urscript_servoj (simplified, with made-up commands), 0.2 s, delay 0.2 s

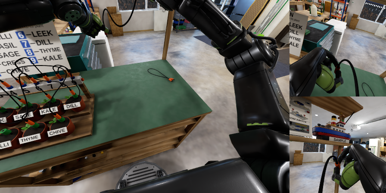R joints 103 33 -65 100 17 -87 92, 619 -166 484, 87 9 -48, 45 -54 71, 2, tips 18 34 107, 19 57 108, 6 45 62, -10 43 56, -22 42 51. L joints 125 26 -106 87 70 -57 124, 640 43 361, 46 -60 -66, -81 -59 -3, 2, tips 17 -34 106, 19 -57 108, 6 -45 63, -10 -42 56, -22 -42 51. Torso joints 375. Base. Camera 102 -19 492, 65 -14 -74, -21 -98 0
right: servoj([1.7977, 0.5827, -1.1421, 1.7524, 0.2920, -1.5242, 1.6103])
right: rq_move(248)
right: set_thumb([0.018, 0.034, 0.107])
right: set_index([0.019, 0.057, 0.108])
right: set_middle([0.006, 0.045, 0.062])
right: set_ring([-0.010, 0.043, 0.056])
right: set_little([-0.022, 0.042, 0.051])
left: servoj([2.1900, 0.4599, -1.8443, 1.5139, 1.2302, -0.9999, 2.1659])
left: rq_move(250)
left: set_thumb([0.017, -0.034, 0.106])
left: set_index([0.019, -0.057, 0.108])
left: set_middle([0.006, -0.045, 0.063])
left: set_ring([-0.010, -0.042, 0.056])
left: set_little([-0.022, -0.042, 0.051])
set_torso([0.375])
set_base([0.000, 0.000, 0.0000])

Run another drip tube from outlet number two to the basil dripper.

right: servoj([1.7977, 0.5851, -1.1413, 1.7542, 0.2925, -1.5248, 1.6102])
right: rq_move(255)
right: set_thumb([0.018, 0.041, 0.102])
right: set_index([0.020, 0.049, 0.104])
right: set_little([-0.022, 0.042, 0.050])
left: servoj([2.1909, 0.4585, -1.8439, 1.5144, 1.2303, -1.0009, 2.1668])
left: rq_move(254)
left: set_thumb([0.019, -0.040, 0.103])
left: set_index([0.020, -0.049, 0.103])
left: set_middle([0.006, -0.044, 0.063])
left: set_ring([-0.010, -0.043, 0.055])
left: set_little([-0.021, -0.042, 0.051])
set_base([-0.019, 0.114, 0.0958])
